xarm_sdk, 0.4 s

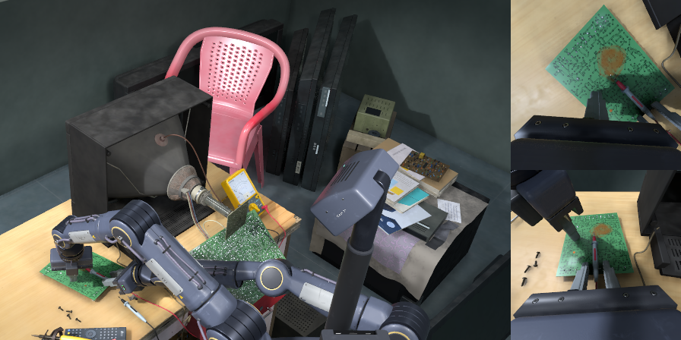R 427 528 30, 41 70 -58, 86 -51 0, 26. L 433 634 28, 21 3 -98, 14 -99 0, 0. Camera -923 372 1457, 79 -13 -59, -8 -99 11
right.set_servo_cartesian([426.9, 528.4, 29.6, -180.0, -54.2, 59.2])
right.set_gripper_position(203)
left.set_servo_cartesian([433.1, 633.9, 28.3, -179.9, -12.1, 8.0])
left.set_gripper_position(0)

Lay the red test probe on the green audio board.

right.set_servo_cartesian([426.7, 527.6, 36.3, -180.0, -54.1, 59.3])
right.set_gripper_position(242)
left.set_servo_cartesian([433.0, 632.9, 25.1, -180.0, -12.0, 8.0])
